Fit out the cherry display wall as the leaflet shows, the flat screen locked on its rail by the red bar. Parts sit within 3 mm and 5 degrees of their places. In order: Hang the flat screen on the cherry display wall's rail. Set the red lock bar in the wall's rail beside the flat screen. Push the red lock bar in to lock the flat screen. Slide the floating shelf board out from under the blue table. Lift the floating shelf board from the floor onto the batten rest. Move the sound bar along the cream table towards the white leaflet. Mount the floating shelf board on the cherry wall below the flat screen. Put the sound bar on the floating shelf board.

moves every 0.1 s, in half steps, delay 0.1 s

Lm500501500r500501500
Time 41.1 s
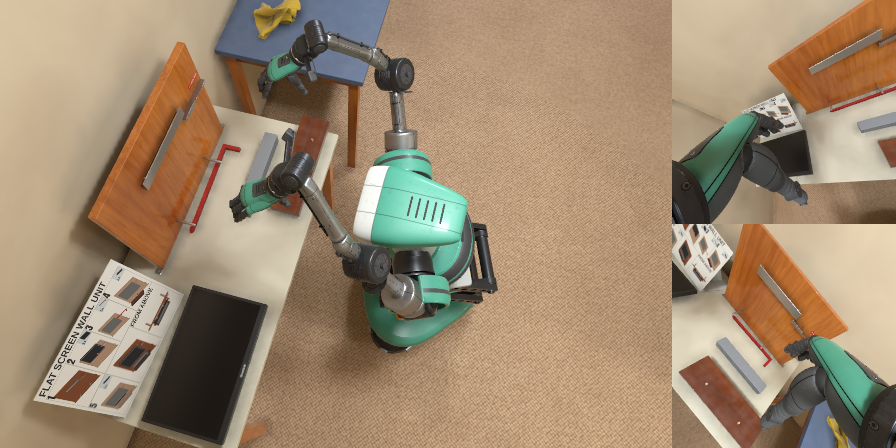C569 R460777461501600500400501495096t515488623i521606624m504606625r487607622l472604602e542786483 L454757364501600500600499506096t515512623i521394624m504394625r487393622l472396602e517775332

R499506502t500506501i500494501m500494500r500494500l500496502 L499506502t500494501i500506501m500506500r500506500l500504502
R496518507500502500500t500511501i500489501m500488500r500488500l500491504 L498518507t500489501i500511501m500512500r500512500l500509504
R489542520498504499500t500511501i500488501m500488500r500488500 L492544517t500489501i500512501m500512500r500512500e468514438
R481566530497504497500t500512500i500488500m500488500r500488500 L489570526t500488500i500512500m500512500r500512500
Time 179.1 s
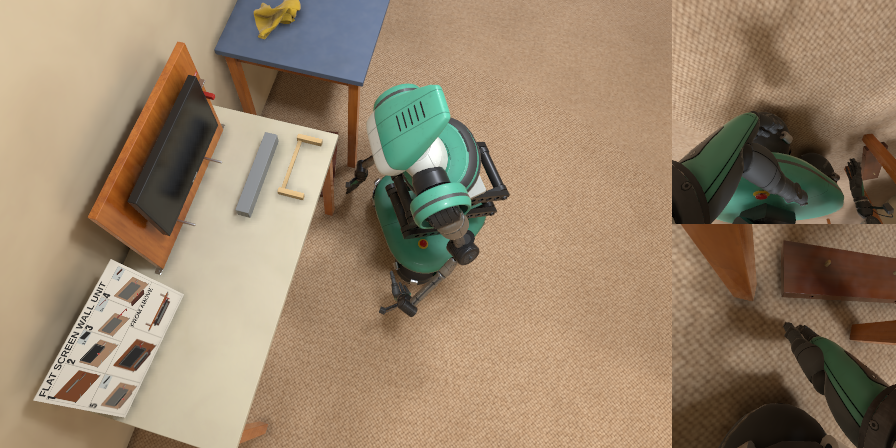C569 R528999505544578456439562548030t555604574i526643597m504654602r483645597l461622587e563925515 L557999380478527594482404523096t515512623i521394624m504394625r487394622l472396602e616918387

B493511499
B494510499
B496508500
B497505501
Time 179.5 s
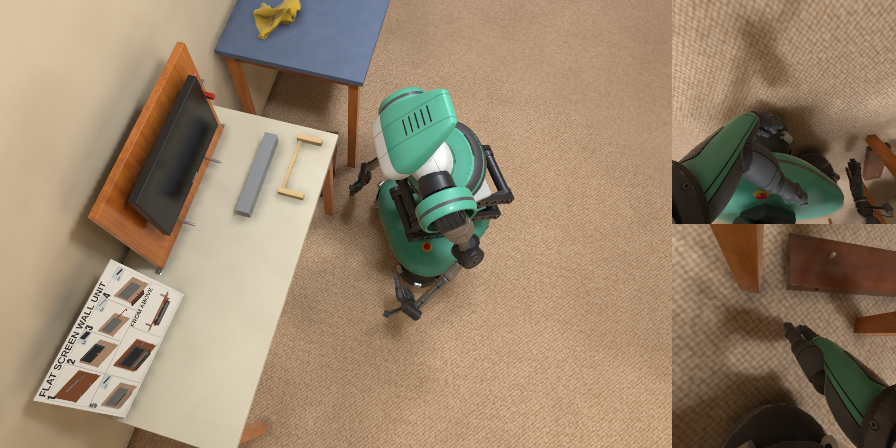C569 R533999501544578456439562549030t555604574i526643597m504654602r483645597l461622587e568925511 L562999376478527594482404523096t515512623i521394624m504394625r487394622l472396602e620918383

B498503500
hold
B499502500
B498504500
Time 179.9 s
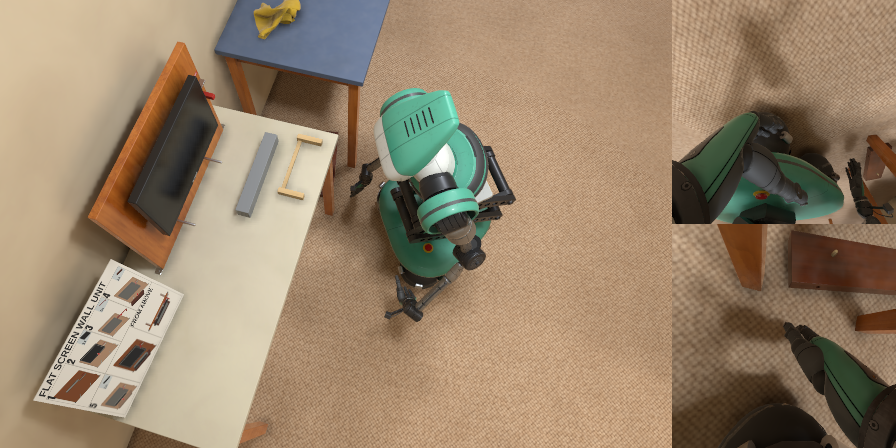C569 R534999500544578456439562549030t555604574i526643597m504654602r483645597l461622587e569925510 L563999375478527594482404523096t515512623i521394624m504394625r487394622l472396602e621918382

B497506500
B496508500
B495510500
B495512500
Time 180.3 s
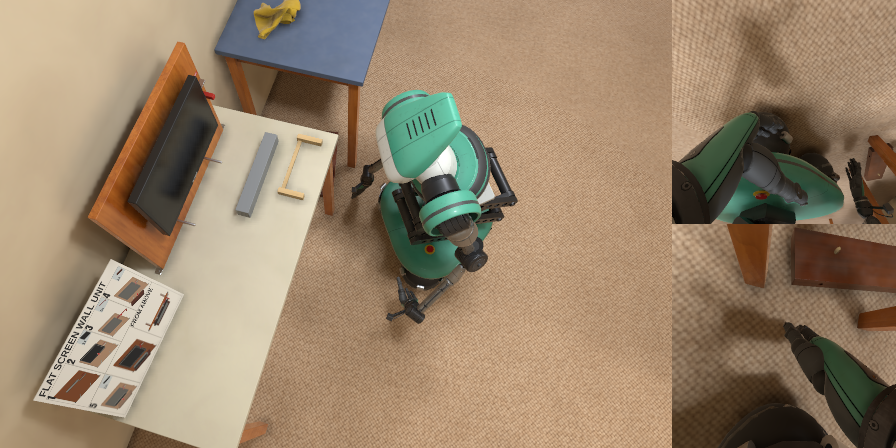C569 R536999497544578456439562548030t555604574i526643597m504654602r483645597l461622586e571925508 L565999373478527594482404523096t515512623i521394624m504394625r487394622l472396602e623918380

B494513500
B494514500
Rl499501499 B493514500
B494514500
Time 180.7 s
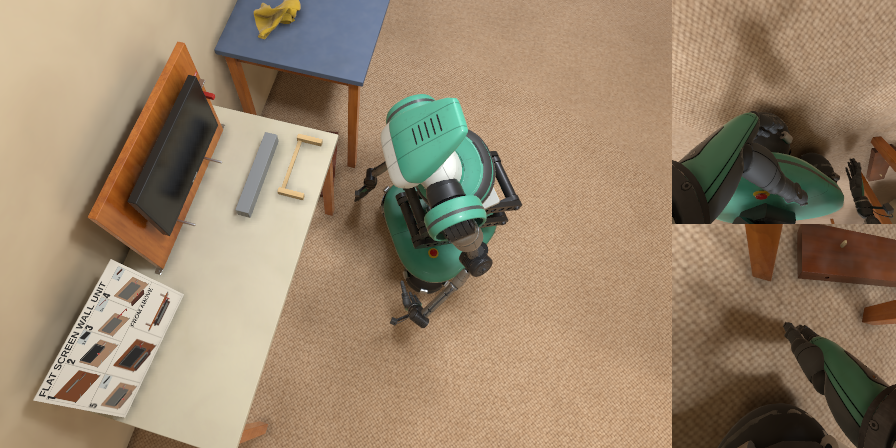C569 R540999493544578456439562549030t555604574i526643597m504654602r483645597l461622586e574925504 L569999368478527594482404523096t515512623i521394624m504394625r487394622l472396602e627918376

Rl499501498 B494514500
Rl500502497 B494514500
B494512500
Rl500502498 B495510500
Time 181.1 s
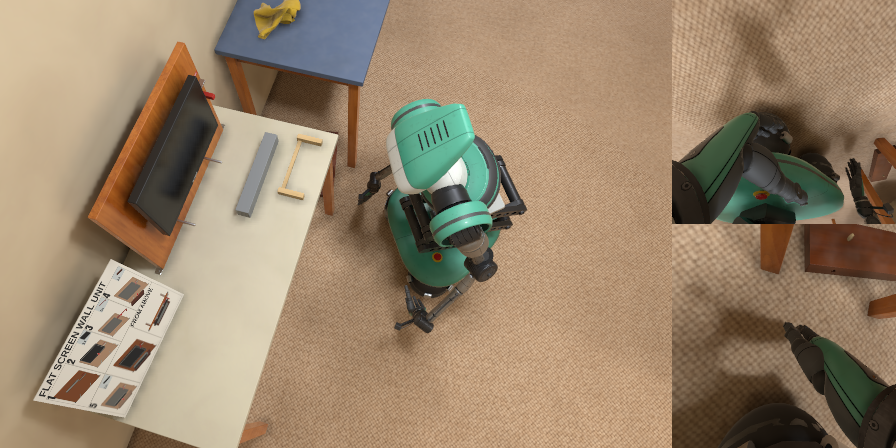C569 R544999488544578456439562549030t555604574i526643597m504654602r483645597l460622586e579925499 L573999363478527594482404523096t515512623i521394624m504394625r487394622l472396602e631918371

B496508500
B497507500
Rl500501498 B498505500
hold
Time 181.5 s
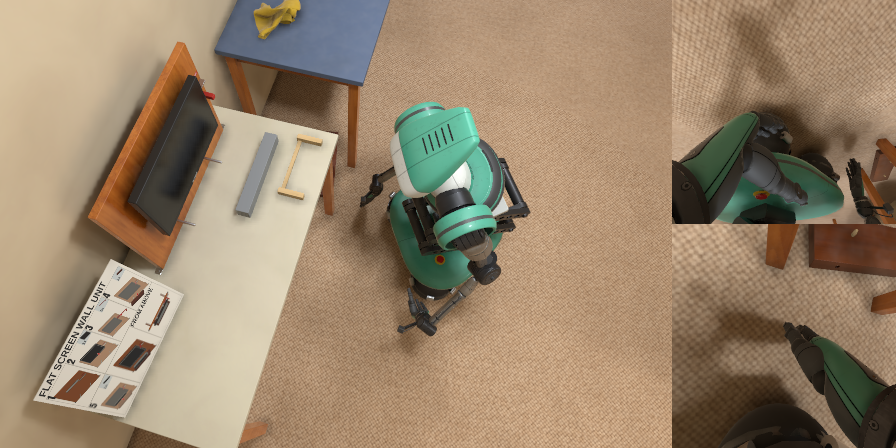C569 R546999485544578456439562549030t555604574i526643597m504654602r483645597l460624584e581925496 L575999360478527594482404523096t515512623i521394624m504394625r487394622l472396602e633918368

Rl500499500
Rl500499501
hold
hold
R494498501500504502500
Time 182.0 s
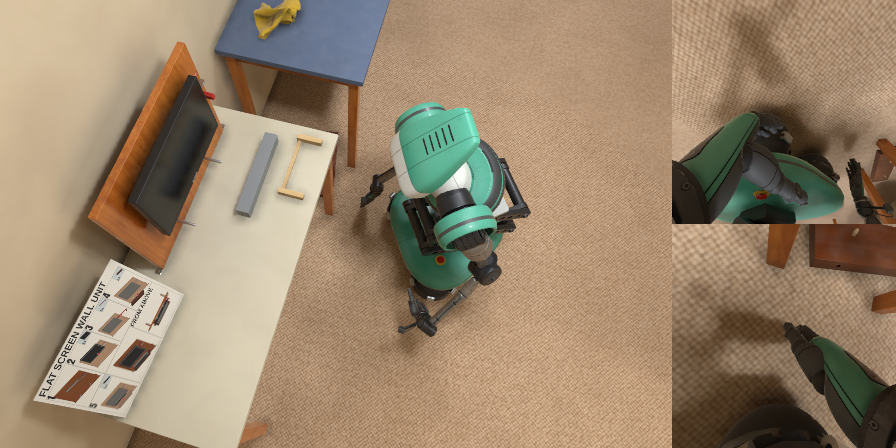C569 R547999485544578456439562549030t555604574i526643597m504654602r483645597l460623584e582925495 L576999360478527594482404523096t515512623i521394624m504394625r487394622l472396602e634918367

R484496499498506502500
R472494499497512504500
R462492499497518506500
R456490497495522507500
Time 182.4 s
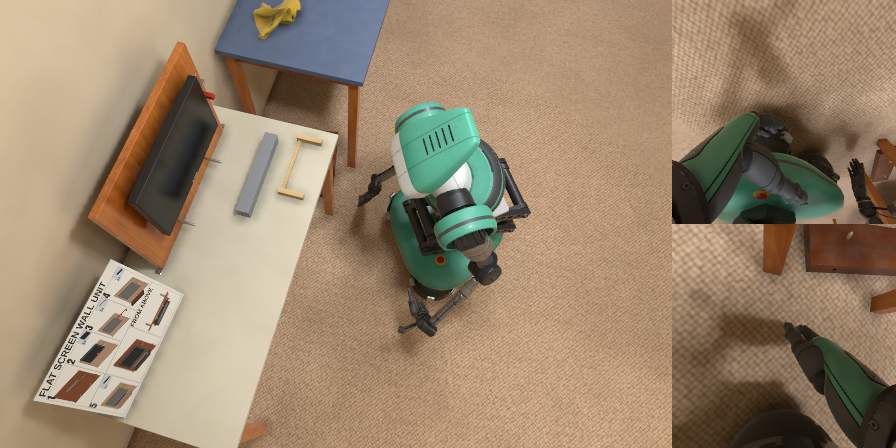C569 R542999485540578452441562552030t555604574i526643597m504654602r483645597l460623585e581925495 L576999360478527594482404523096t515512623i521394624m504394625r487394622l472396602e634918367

R452488497495522507500
R451490499495522507500
R452490497495522507500
R454490497497522507500
